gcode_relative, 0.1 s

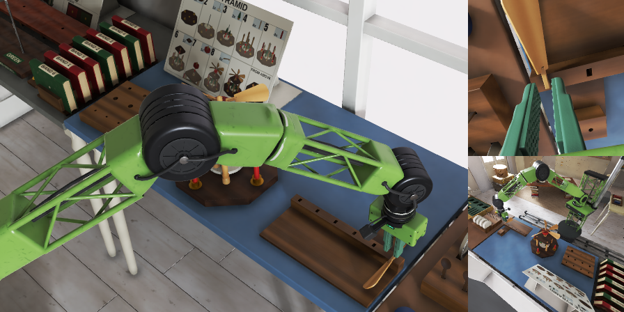R 1052 -265 821, 3 1 -100, -34 94 0, 15. Base. Camera 418 -927 1950, 28 67 -68, 90 -44 -6

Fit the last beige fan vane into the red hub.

G91 G1 X2.0 Y0.0 Z-7.3 A0.0 B0.0 C0.5 S15.0
